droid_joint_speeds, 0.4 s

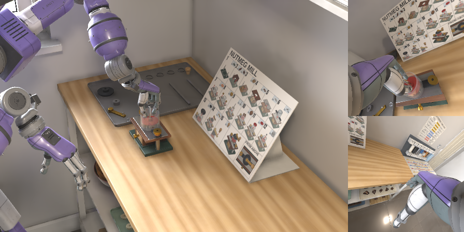R joints 96 51 -57 130 -121 100 -114, 457 -154 264, 0 0 -100, 100 0 0, 96, tips 15 -12 123, 21 106 124, 4 106 125, -13 107 122. L joints -20 130 8 118 60 -57 129, 448 400 120, 1 -3 -100, -50 -86 2, 10, tips 16 -29 124, 16 -64 125, 6 -45 64, -10 -43 57. Torso joints 466. Base. Camera 1096 -1062 1120, -30 79 -54, 93 36 0

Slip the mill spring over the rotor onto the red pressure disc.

[0.02, -0.01, 0.01, 0.00, 0.01, 0.02, 0.01, 0.00, 0.000, 0.000, 0.000, 0.000, 0.000, 0.000, 0.000, 0.000, 0.000, 0.000, 0.000, 0.000, 0.75, -0.25, -0.66, 0.31, -0.22, 0.06, -0.28, 0.85, -0.002, 0.008, 0.000, -0.001, -0.004, 0.000, 0.000, 0.002, 0.015, 0.000, 0.003, 0.015, -0.003, 0.000, 0.000, 0.000]
